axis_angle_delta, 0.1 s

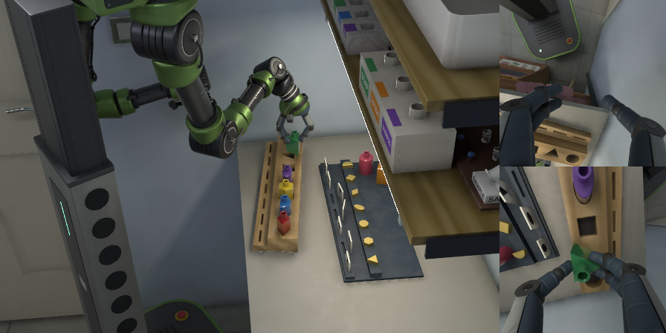R 554 -14 937, 0 1 -100, -75 66 1, 23, tips 0 -21 145, 12 18 147, -12 20 146. L 335 191 939, 0 1 -100, 38 93 1, 60, tips 0 39 145, 12 -38 146, -12 -38 146. Base. Camera -474 -1446 2108, 42 69 -59, 84 -55 -5

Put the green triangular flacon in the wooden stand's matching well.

right position: 0.1 3.3 -1.0; rotation: 0.15 -0.01 0.99 2.7; gripper: 0.8; thumb: 0.0 1.3 -0.4; index: 0.0 -1.2 -0.4; middle: 0.0 -1.0 -0.3
left position: 0.0 0.0 0.0; gripper: 6.0; thumb: 0.0 0.1 0.0; index: 0.0 0.0 0.0; middle: 0.0 0.0 0.0
base: 0.0 0.0 0.0
